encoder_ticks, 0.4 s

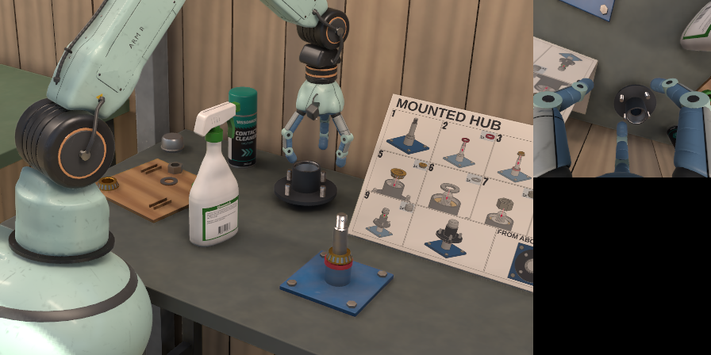R joints 19 26 96 0 51 -99, 474 -175 153, -2 -3 -100, 17 99 -4, 91, tips 0 -54 147, 46 26 146, -46 27 147. Torso joints 279. Base. Camera -923 -937 856, 76 48 -43, 54 -84 2
2263,2349,3138,2052,2627,917,91,0,-54,147,46,26,146,-46,27,147,279,0,0,2048

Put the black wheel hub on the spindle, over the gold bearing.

2184,2443,3007,2063,2661,987,91,0,-54,147,47,27,147,-47,27,147,279,0,0,2048
